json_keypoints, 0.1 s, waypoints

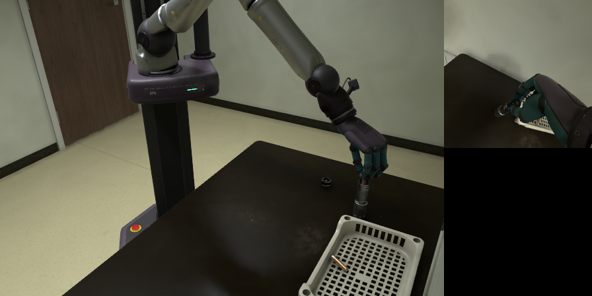R 568 452 134, 1 7 -100, 81 59 5, 14, tips 15 31 124, 21 59 125, 4 60 126, -12 54 122, -28 56 110. Camera 1269 -6 626, -87 14 -48, 18 98 -4
{"arm": {"points": [567.3, 443.4, 253.9, 554.6, 442.0, 133.4, 581.8, 461.9, 135.0], "thumb": [15.4, 30.8, 124.1], "index": [21.4, 58.6, 125.4], "middle": [4.3, 60.2, 125.5], "ring": [-12.4, 53.8, 121.8], "little": [-28.1, 55.8, 109.5]}}

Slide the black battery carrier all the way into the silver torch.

{"arm": {"points": [568.5, 442.0, 241.8, 559.8, 446.3, 121.8, 576.0, 458.1, 122.7], "thumb": [16.1, 41.3, 121.1], "index": [21.1, 52.9, 123.0], "middle": [4.4, 55.3, 123.5], "ring": [-12.4, 54.6, 121.8], "little": [-27.9, 56.6, 109.5]}}
